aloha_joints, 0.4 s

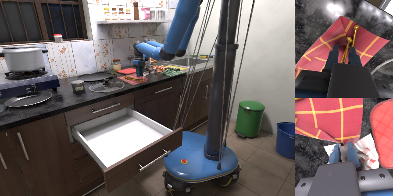R joints 19 10 97 19 -101 -70, 512 -290 856, 19 28 -94, 82 -57 0, 19. L joints -39 23 78 0 -101 -163, 464 -95 843, 1 0 -100, 38 93 0, 26. Torso joints 698. Base. Camera 61 1174 1182, 25 -90 -37, -97 -25 -4
[-0.683, 0.398, 1.367, -0.005, -1.761, -2.849, 0.28, 0.338, 0.171, 1.691, 0.339, -1.759, -1.226, 0.20, 0.698, 0.000, 0.000, 0.000]

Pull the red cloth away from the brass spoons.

[-0.722, 0.389, 1.342, -0.005, -1.729, -2.831, 0.28, 0.338, 0.171, 1.691, 0.339, -1.759, -1.226, 0.20, 0.698, 0.000, 0.000, 0.000]
